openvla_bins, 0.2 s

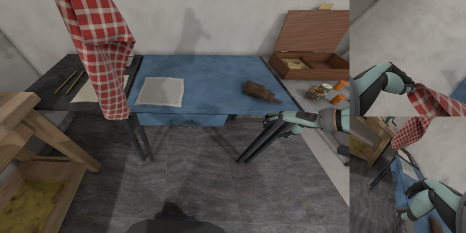R 333 46 446, -12 53 84, -71 -63 30, 40, tips 13 13 104, 18 65 105, 4 65 105. L -223 -354 161, 14 0 99, -15 99 2, 0, tips 13 -32 106, 18 -42 106, 3 -42 106. Base. Head 2 38. Camera 1285, -1 -64 -77

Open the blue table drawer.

128 128 128 128 128 128 125 128 128 128 128 128 128 128 128 128 128 128 128 128 128 128 0 128 128 128 128 128 128 128 128 128 128 128 128 128 128
